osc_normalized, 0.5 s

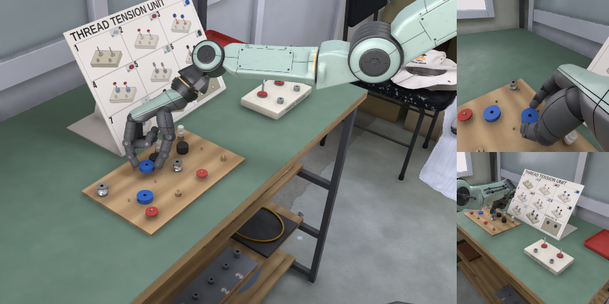R 667 439 44, -30 40 -87, 80 60 0, 17, tips 19 31 148, 20 81 150, 8 53 86, -13 49 76. Camera 4 1029 721, 48 -64 -59, -77 -63 6

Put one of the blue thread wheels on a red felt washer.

[-0.003, -0.324, 0.262, -0.003, 0.003, -0.310, 0.75, 0.000, 0.000, 0.000, 0.000, 0.000, 0.000, 0.000, 0.000, 0.000, 0.000, 0.000, 0.000]
